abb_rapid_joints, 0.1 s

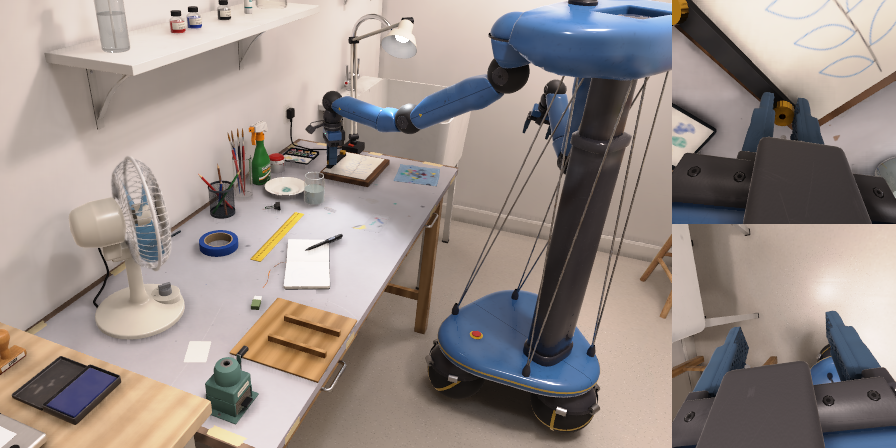R joints 34 -9 139 0 -105 22, 364 -410 861, 36 -24 -90, -80 -57 -16, 80. L joints 15 50 45 0 -95 -128, 680 380 813, 0 0 -100, -92 39 0, 21. Torso joints 584. Base. Camera -941 1589 1660, 70 -53 -48, -60 -80 2
T_ROB_R: MoveAbsJ [34.4,-8.6,139.2,0.1,-104.8,22.1], vmax, fine, tool0;
T_ROB_R: g_MoveTo 79.8;
T_ROB_L: MoveAbsJ [15.4,50.3,44.8,0.0,-95.2,-128.0], vmax, fine, tool0;
T_ROB_L: g_MoveTo 21.4;
Set_torso [584.1];
Set_base [0.0,0.0,0.0];

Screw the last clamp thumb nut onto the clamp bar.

T_ROB_R: MoveAbsJ [34.3,-8.6,139.1,0.0,-104.8,22.2], vmax, fine, tool0;
T_ROB_L: MoveAbsJ [15.6,49.9,45.4,0.0,-95.4,-153.5], vmax, fine, tool0;
T_ROB_L: g_MoveTo 0.1;
Set_base [0.0,0.1,0.0];
